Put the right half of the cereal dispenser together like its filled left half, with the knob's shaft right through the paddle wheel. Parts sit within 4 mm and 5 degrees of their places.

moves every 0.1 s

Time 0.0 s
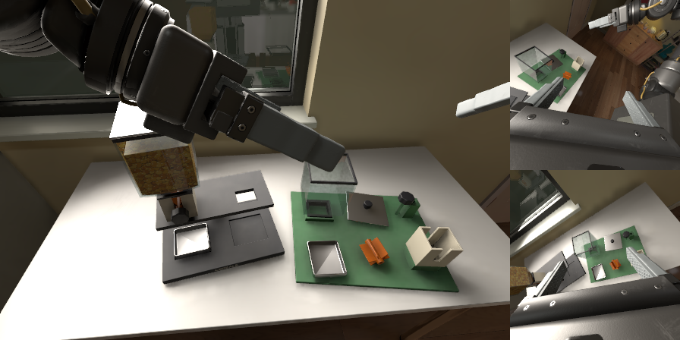C543 R587550327489573567597523490110e639495238 L511535299584554511529474408110e403517321

hold
R500497500 L500498500
R500491500e500492500 L500491500e500491500
R500483500e500483500 L500483500e500483500
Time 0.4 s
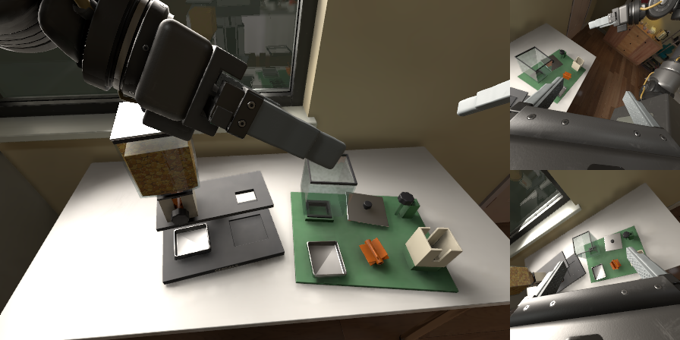C543 R587549327489573567597523490110e639496238 L511534299584554511529474408110e403517321

R500475500e500476499 L500475499e500476500
R500472499e499475498 L500473499e500475499
R500473499e499476499 L500473500e500475499
R500476500e500477500 L500476500e500477500
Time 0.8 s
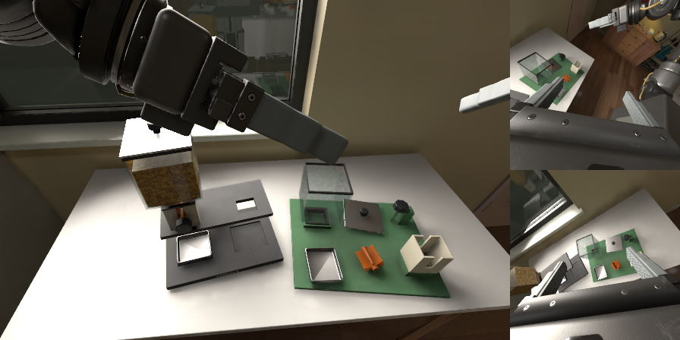C543 R587548327489573567597523490110e639495238 L511533299584554511529474408110e403517321

R500478500e500477501 L500478500e500478500
R500478500e500477500 L500478500e500478500
R499479500e500478501 L500479500e500478500
R499483500e501479502 L499483500e500481501
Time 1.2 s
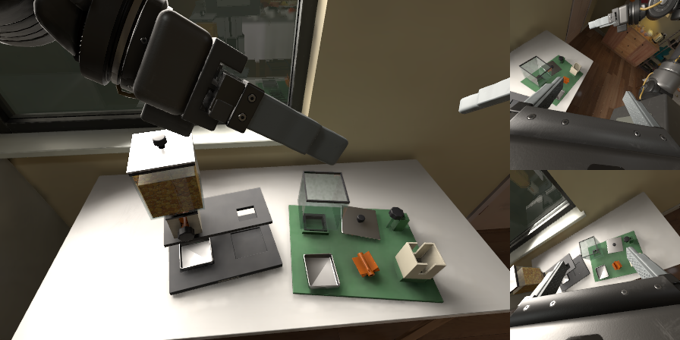C543 R587548327489573567597523490110e638495238 L511533299584554511529474408110e403517321

R500491500e501487503 L499491500e500488502
hold
hold
L501499500
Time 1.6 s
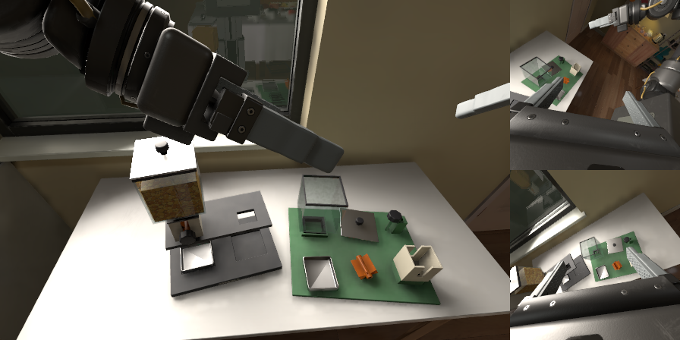C543 R587550327489573567597523490110e639495238 L511535299584554511529474408110e403517321

hold
hold
B496500500
B485500500
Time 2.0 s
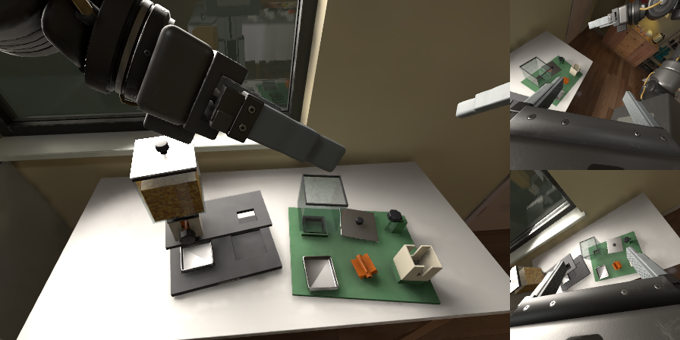C543 R587550327489574567597523490110e639495238 L511535299584554511529474408110e403517321

B469500500
B457500500
B456500500
B464500500
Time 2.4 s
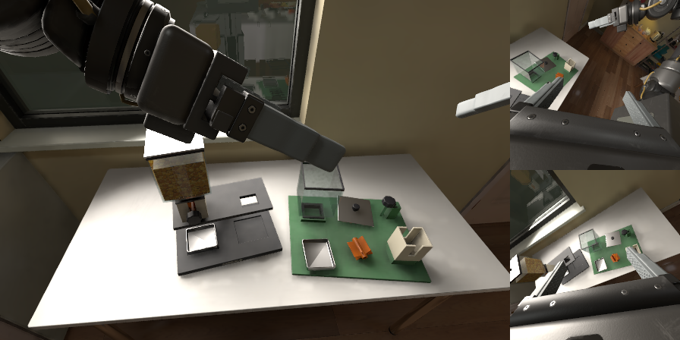C543 R587550328489573567597523490110e639495242 L511535299584554511529474408110e403517325

B480500500
hold
hold
hold
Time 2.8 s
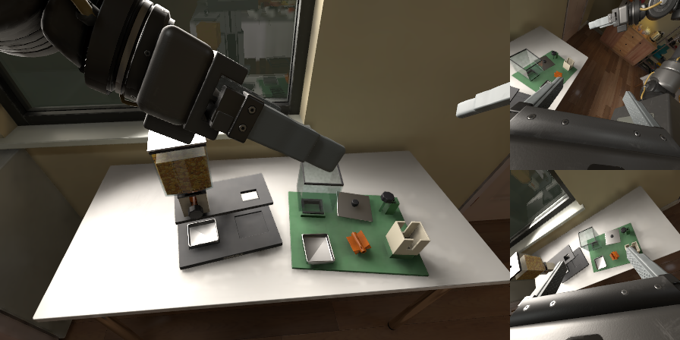C544 R587551327489574567597523490110e639495236 L511535299584554511529474408110e403516320

hold
hold
hold
hold
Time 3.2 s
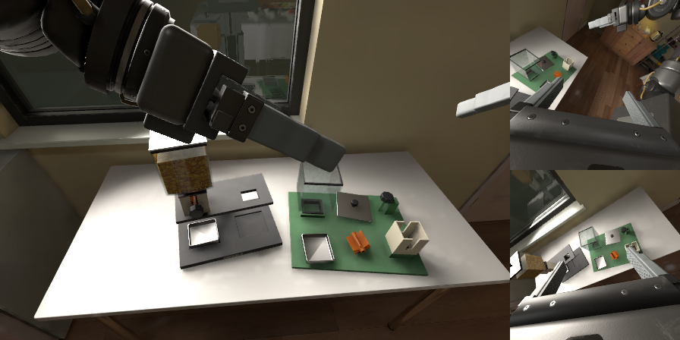C543 R587550327489573567597523490110e639495239 L511535299584554511529474408110e403517323

hold
hold
hold
R506503500502500503495 L506502503500502499460
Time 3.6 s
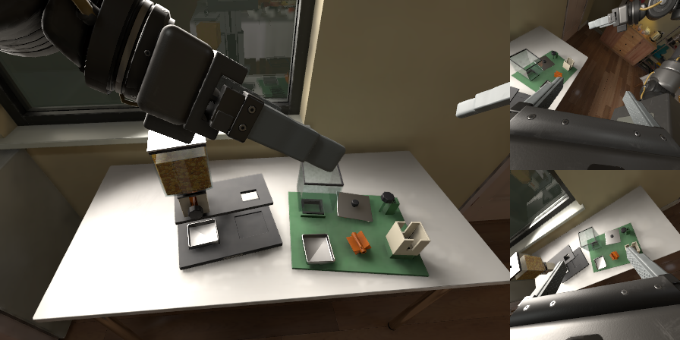C543 R587550327489573567597523490110e639495238 L511535299584554511529474408110e403517321

R514508505504500506500 L514507511499504499460
R527517513506500511500 L525514525498506498460
R536525518508500514500 L532520534498507497500
R540533520510501515500 L535529537499506497460
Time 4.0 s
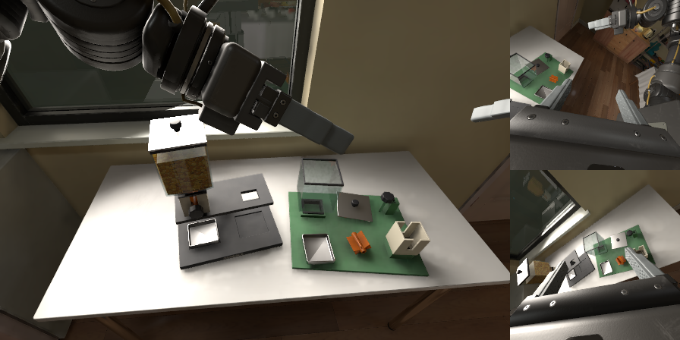C543 R597557332478564573592539493105e651513235 L521541309586551502520471406075e409528328

R537538519511501514500 L532536531501505498460
R530543518510502511500 L524546516502504500465
R525548517510502509500 L518554503503504502500
R519552517508503506500 L514559495504503503500
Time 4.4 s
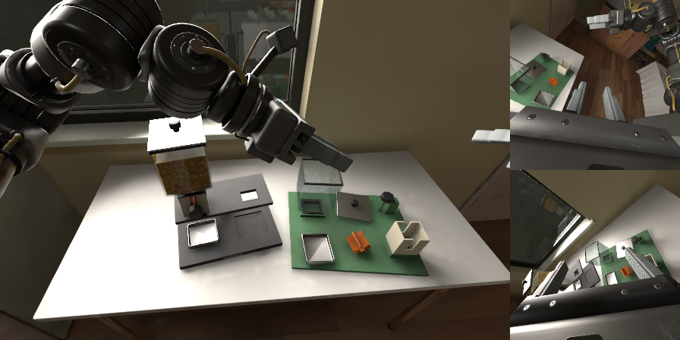C543 R609575340471550582585553497105e661545231 L531560315585552499515474405032e417545334

R515555516507503503500 L514560493505502504500
R511556509505502499500 L514559493505502504500
R509557500503502496500 L513560494505502504500
R509554484500501491500e498532484 L512560496504502504500
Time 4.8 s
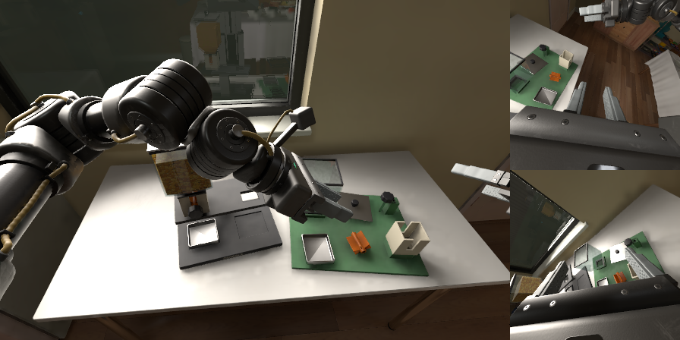C543 R614598342475546585586551498105e661557228 L536584313582557500513481403032e424560335

R510551472498500487500e495545473 L511560500504502504500
R510551465496499485500 L510561504504502504500
R509551469496499484500 L509560508504502504500e505542492
R505556481495499483500 L508561513504502504500e502540490
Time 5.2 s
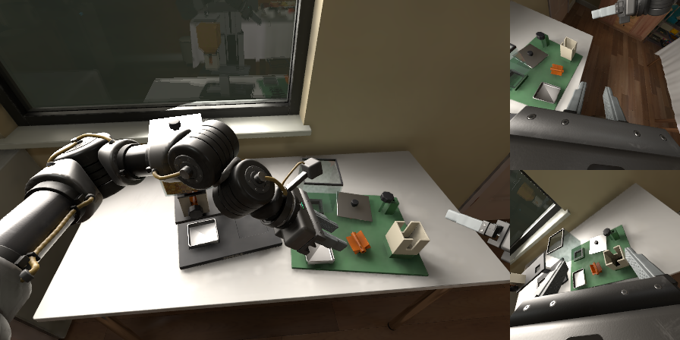C543 R618618331484554583595533497105e658574218 L540608315579561500511487401032e428578334

R502558495495499484500e497516509 L506558518504502504500
R501553508496499486500e494528517 L504552519504502503500
R498547515497499489500e487547517 L503546519503502503500
R496543519497499490500e481556518 L503544519503501502500
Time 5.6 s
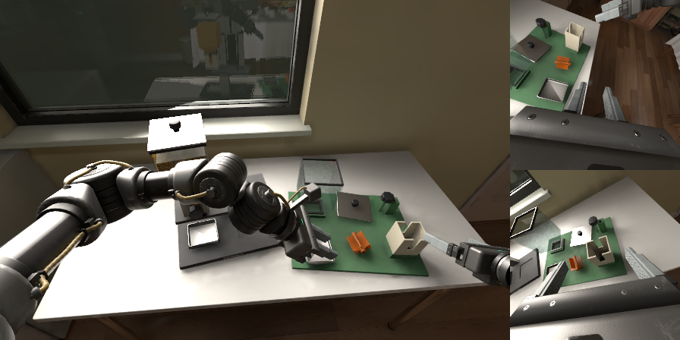C543 R618639333494560580599514497105e656586222 L543628322576565501508492401032e428590329

R495545521496500489500 L503547523503501503500
R494543521496500490500 L502553525503502503500
R494535517497499492500 L502555527503502503500
R497522511499499494500 L502556527504502503500
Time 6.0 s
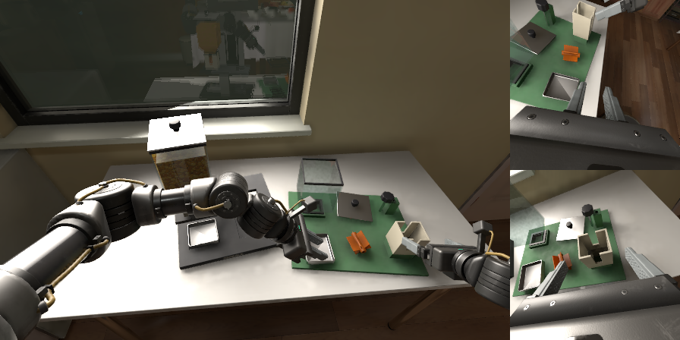C543 R616654341501564577600502497105e647606229 L544649332573568502506496400032e430599325

R499510504500500497500 L502552526504501503500
L502546522504501503500
L501535517
L501522511502501501500
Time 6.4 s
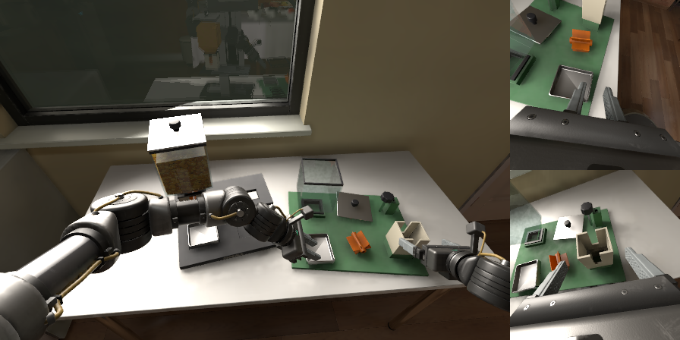C543 R616656342502564577600500497105e644609230 L544666341571570503504500400032e435605323

L500511505
L500503501
hold
hold
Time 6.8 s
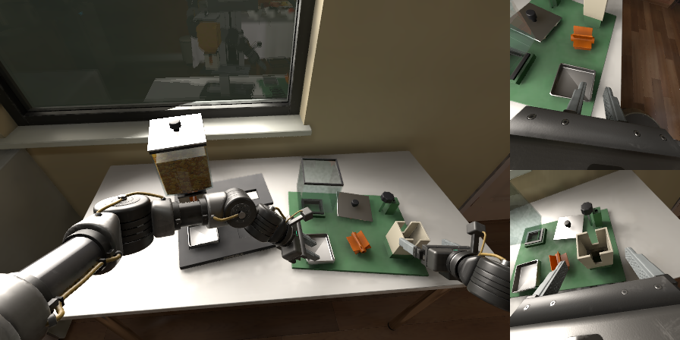C543 R616656342502564577600500497105e645609230 L544668341571570504504501400032e436605322

hold
hold
R500500500 L502506500
L505512499
L508521498
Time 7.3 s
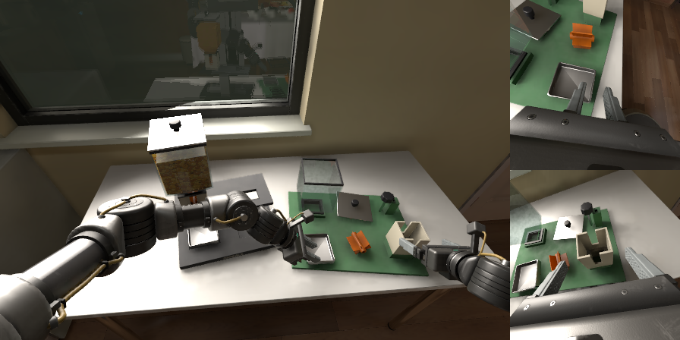C543 R616656342502564577600500497105e645609230 L546671341571570503504501400032e438606321

L510525499500500499487
L510526499
L509523500
L507518501
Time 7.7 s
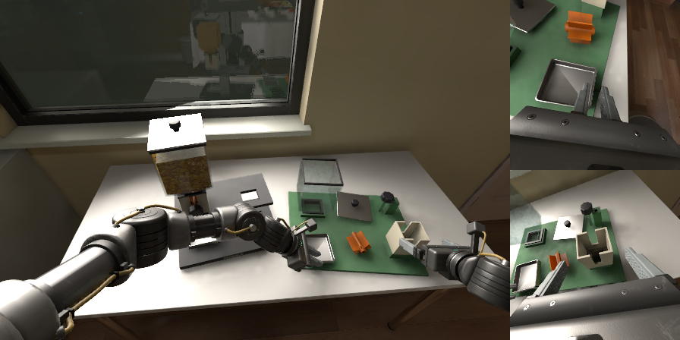C543 R616656342502564577600500497105e645609230 L550681341572570503504501400019e444611318

L505516500
L503509499
hold
hold
L499500500500500500481
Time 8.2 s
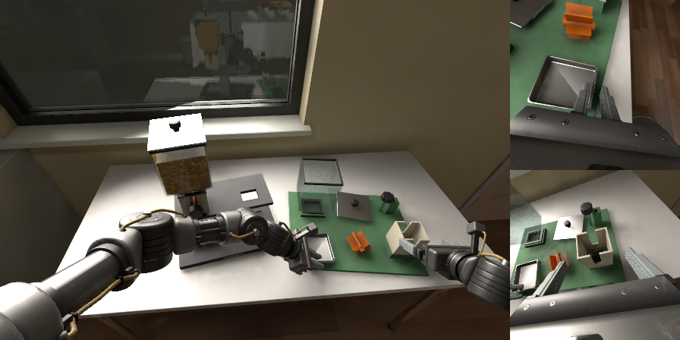C543 R616656342502564577600500497105e645609230 L551684341572570503504501400019e447612317

hold
L500500501
hold
hold
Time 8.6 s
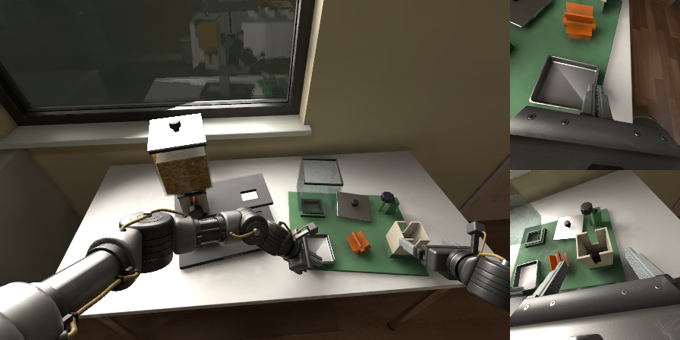C543 R616656342502564577600500497105e645609230 L551684341572570503504501400002e447612317

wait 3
L500490500
L499480500500498500500
L497473503500493500500
L493475504500488500500
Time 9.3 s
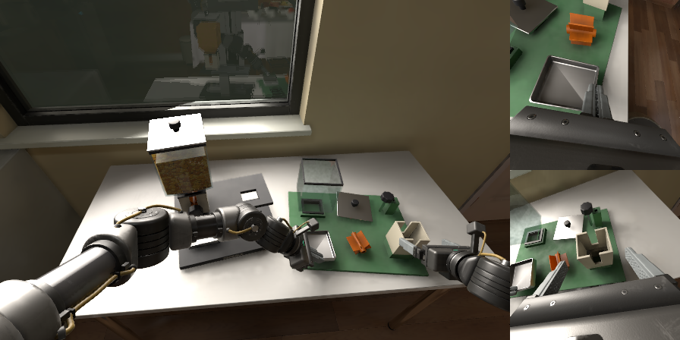C543 R616656342502564577600500497105e644609230 L550678341571570506507501400002e444610318

L490483506500483500500
L487494507500481500500
L487501508500479500500
L487501509500479499500
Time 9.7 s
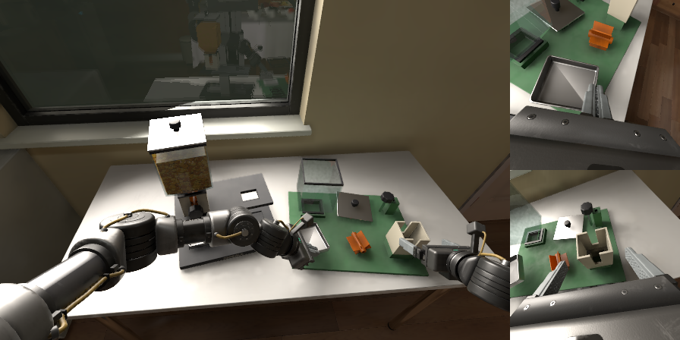C543 R616656342502564577600500497105e645609230 L546674344567570523532501405002e437613316

L487501509500479499500
L486501509500479500500
L486501508500479500500
L485501507500479500500
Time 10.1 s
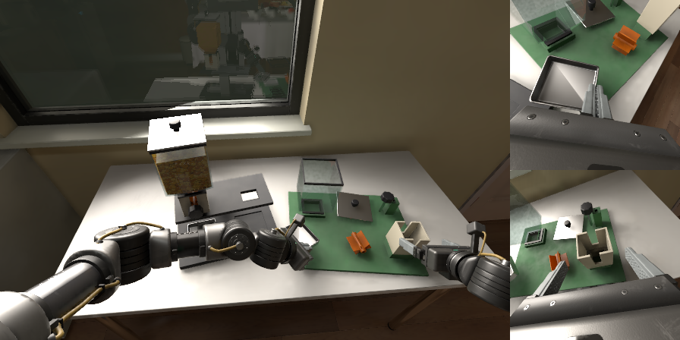C543 R616656342502564577600500497105e645609230 L540674348558570541558500418002e435618312

L485501507501479500500
L485501507501479500500
L485501507500479500500
L485501507500479500500
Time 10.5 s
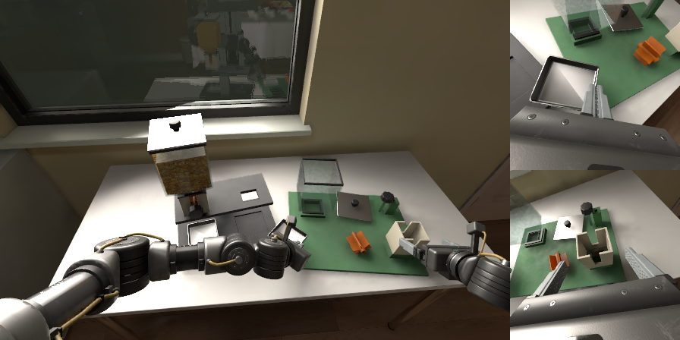C543 R616656342502564577600500497105e645609230 L534675350544570556579500438002e434622309

L486501507500479500500
L485501507500478500500
L485501506500478500500
L484501506501479500500
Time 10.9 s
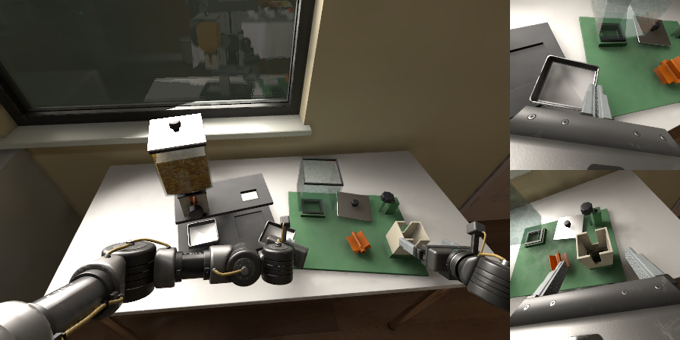C543 R616656342502564577600500497105e645609230 L528675353526570566593499464002e438624307

L485501506501479501500
L484501506500479501500
L484501505500479500500
L484501505500479500500
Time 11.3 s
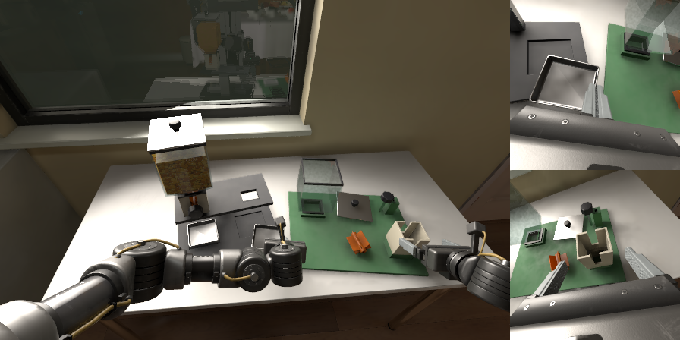C543 R616656342502564577600500497105e645609230 L522676355506570571600500492002e443624307

L483501507500479500500
L483501511500479500500
L482503522500483500500
L483504532500488501500
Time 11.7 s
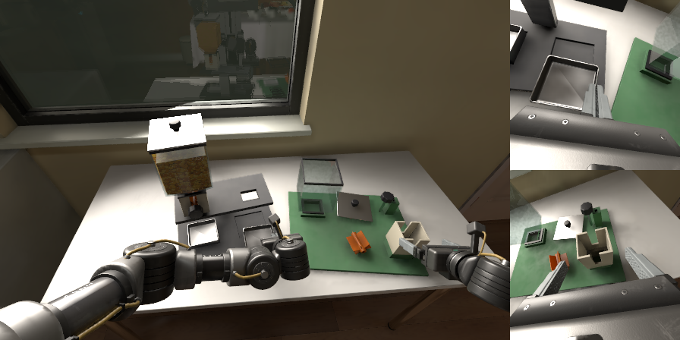C543 R616656342502564577600500497105e645609230 L516677360487570570598499519002e448624307

L484504540500493501500
L487504541
L491503536
L494502526e505498500
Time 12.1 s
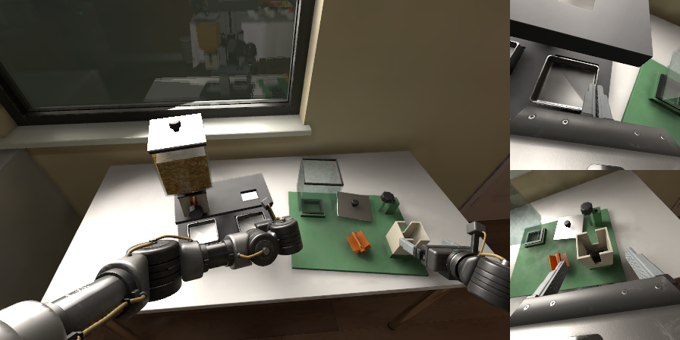C543 R616656342502564577600500497105e645609230 L510679375481570569597500526002e451622307

L497500514
L498500505
hold
hold
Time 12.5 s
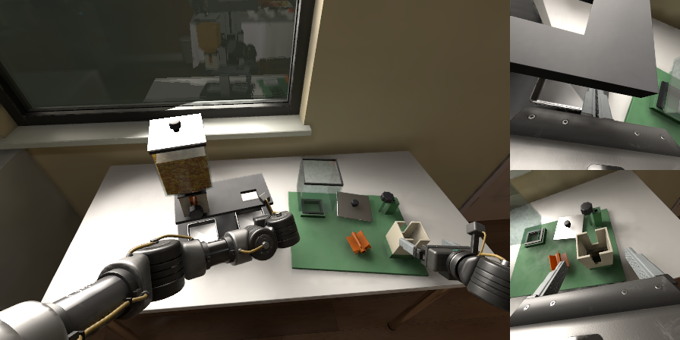C543 R616656342502564577600500497105e645609230 L509679379482570569597500525002e452622307

L500502500
L499504500500500499500
L499506500
L499507500
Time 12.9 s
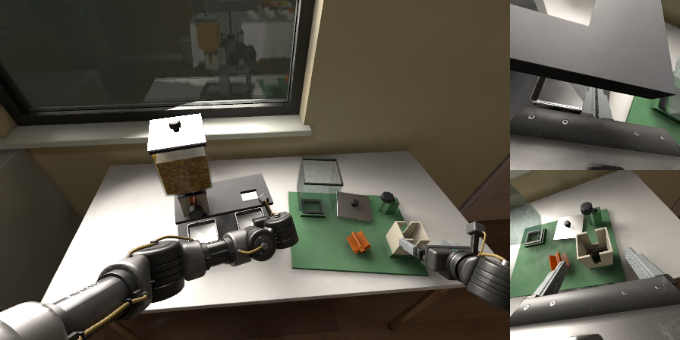C543 R616656342502564577600500497105e645609230 L509681379483570569597499525002e452623307

L500507500
L500506499
hold
L500501499
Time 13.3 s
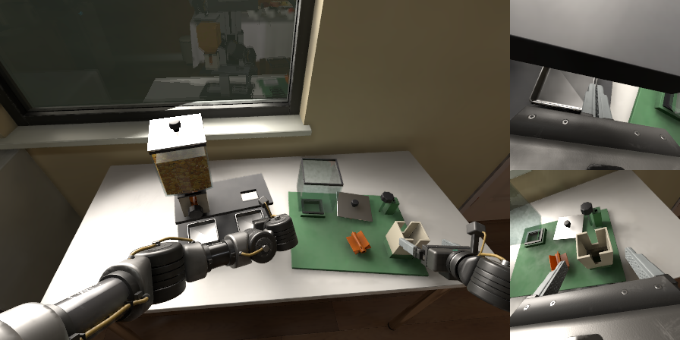C543 R616656342502564577600500497105e645609230 L509683379482570569597499525002e453623306

L500500500
hold
hold
L500500500500500500518
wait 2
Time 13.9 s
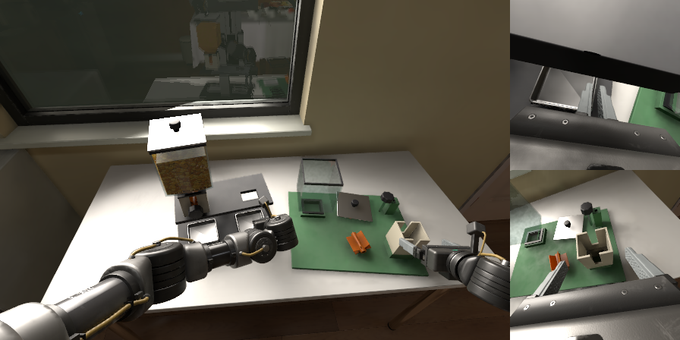C543 R616656342502564577600500497105e645609230 L509683379482570569597500525019e453623306

hold
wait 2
R500505506
R500512514
R500519522
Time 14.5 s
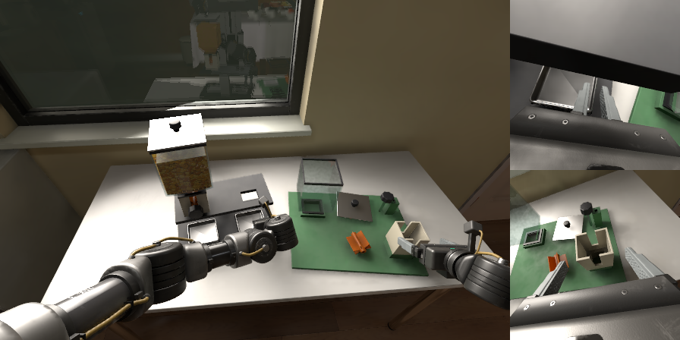C543 R616658345502564577600500497105e643611232 L509683379482570569597499525020e453623306

R499523527499500500487
R499522526
R499520523500500500500
R500516518
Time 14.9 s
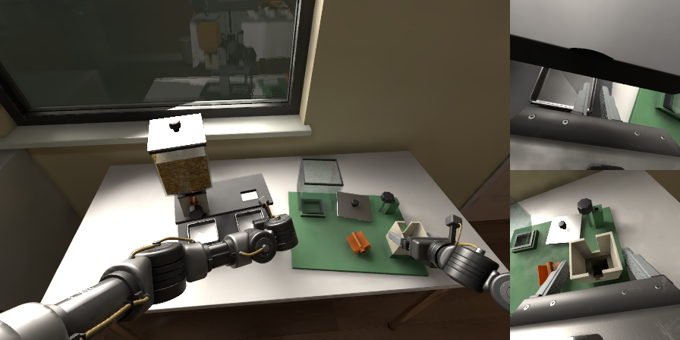C543 R616666354502564577600500497092e637618240 L509683379482570569597500525020e453623306

R501513515
R501507509
hold
hold
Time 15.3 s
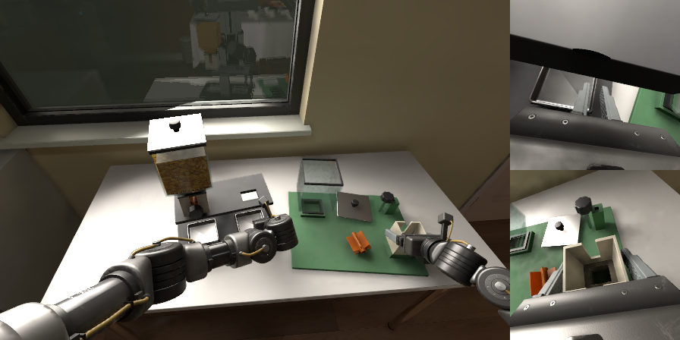C543 R616670358502564577600500497092e634620243 L509683379482570569597500525020e453623306

R499499499500500500460
R500499500500500500460
R500500500500500500460
hold
R500500500
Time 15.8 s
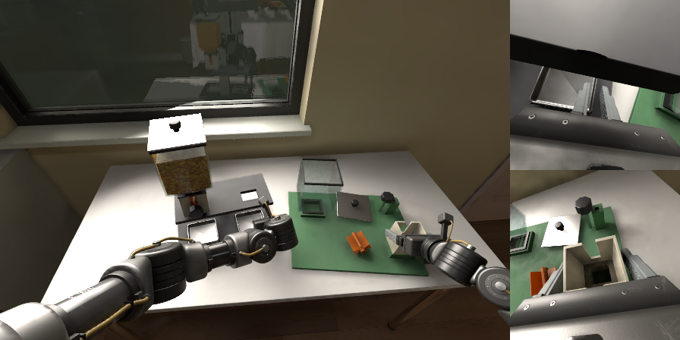C543 R616670358502564577600500497092e634620243 L509683379482570569597500525020e453623306

hold
R500500500500500500460
R499500500500500500490
R499500500500500500490
R499500500500500500490
R500500500
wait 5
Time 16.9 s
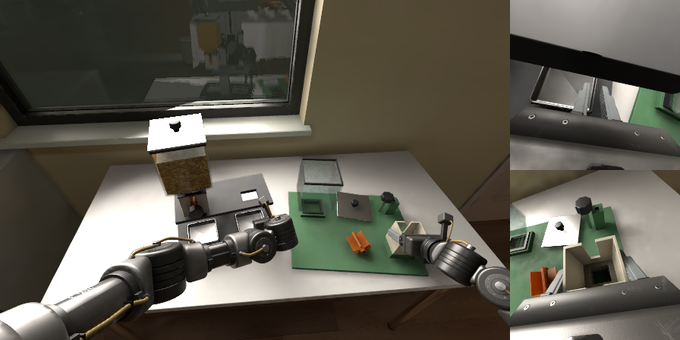C543 R616670359502564577600500497074e634620243 L509683379482570569597500525020e453623306

Le498493507
Le497488512
Le498486515
Le501487513
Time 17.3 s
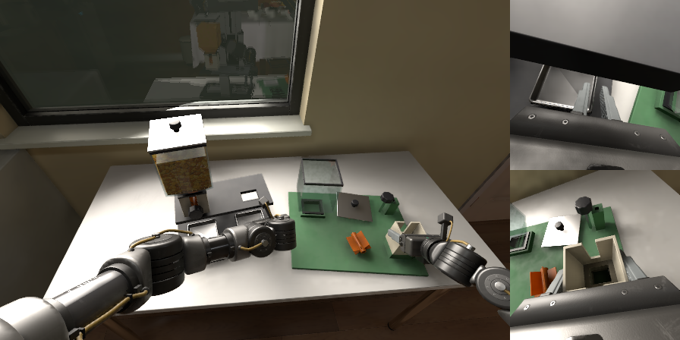C543 R616670359502564577600500497074e634620243 L509683379482570569597499525020e452619310

Le503486512
Le506485511
Le508484511
R500496500 L500496498e506487509
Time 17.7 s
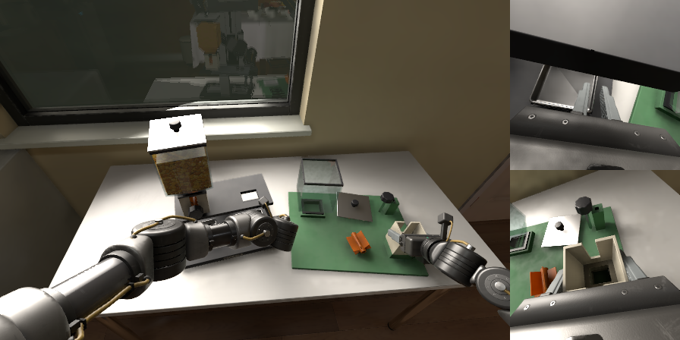C543 R616670359502564577600500497074e634620243 L509683379482570569597499525020e454613315

R500487500 L501489494e499494506
R499474500 L500479487
R496462500 L495469478
R489454499 L490462470500501500500
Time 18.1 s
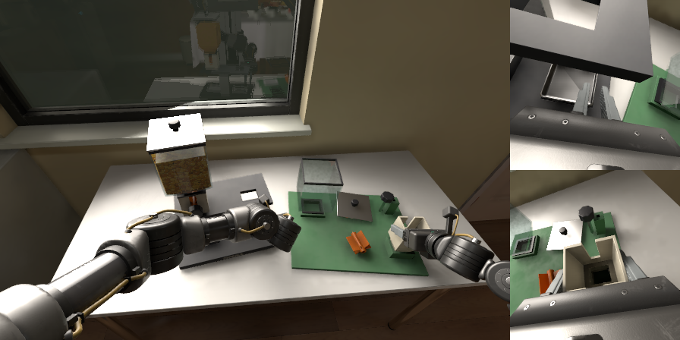C543 R615662358502564577600500497074e637617244 L508676374483570569597499525020e450613315

R478452499500498500500e506489512 L485458465501502500500
R467455499500497500500e501493518 L480458464501503500500
R459457500500497500500 L476460464501503500500
R454460501500497500500 L470463465502503501500
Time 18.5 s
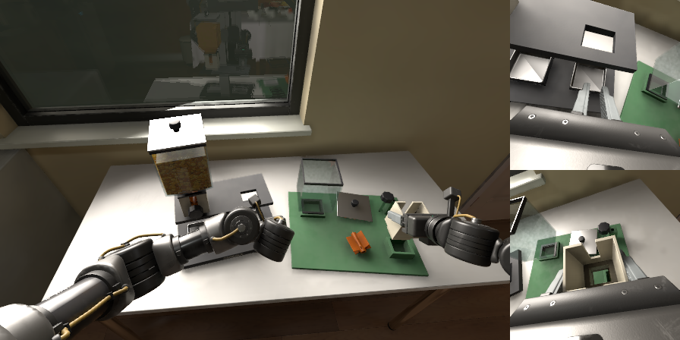C543 R604644358500564577600500500074e638614250 L502659361486570570598498521020e439626305

R452462502500496500500 L464466467502503501500e473531460
R450464503500496500500 L457470471502503501500
R448466504500496500500e487476561 L451475474502504501500
R446469506499496500500e488462567 L448481479502505501500
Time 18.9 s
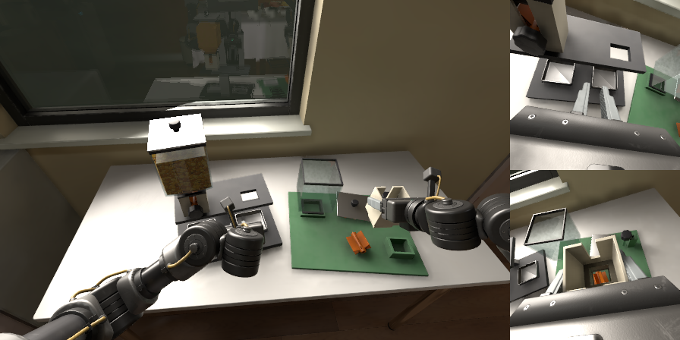C543 R585630359496563577600500505074e634609269 L486647349489568573599498516020e427637290

R445472507499496500500e485452569 L444487483502505501500
R444475509499496500500e481444568 L442492488502505501500
R442478510499496500500e475439566 L441496492502505501500
R443481512499496500500e468441558 L441498497502505500500
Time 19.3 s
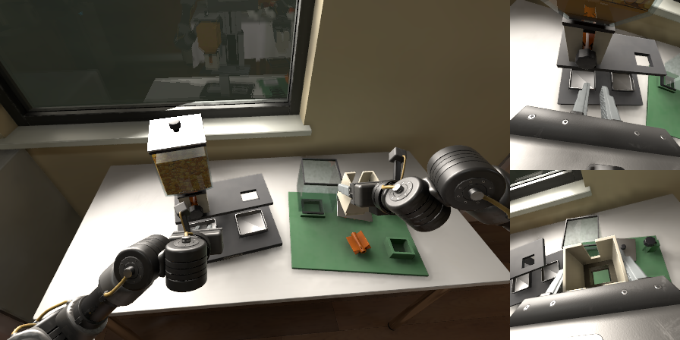C543 R563620362492564577599500510074e626588296 L464643343494566575600499508020e405638276

R443486512500496500500e462449549 L441500501502505500500e437482466
R442490513500496500500e457456542 L441502505502505500500e441480463
R442493514500496500500e455460536 L442503509501505501500e443475465
R442496516499496500500e454463530 L444503515502505501500e438456481
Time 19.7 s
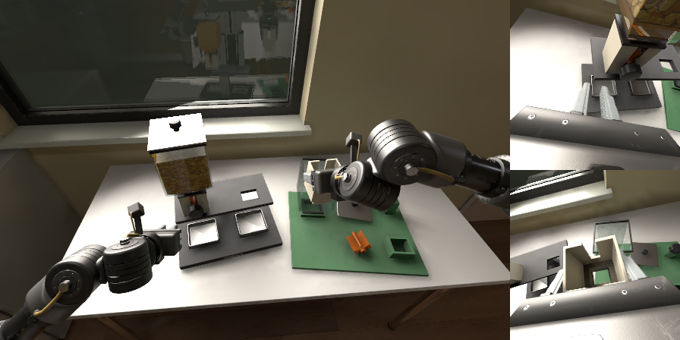C543 R541615367488564576599500515074e610570313 L441644345500564576600499501020e382630262

R442500518500496500500e453473525 L444504520502505501500
R443505519500496500500e453488519 L446505526502504500500
R443508520500496501500 L449508529501504500500
R445511520500496501500 L453507532501504500500
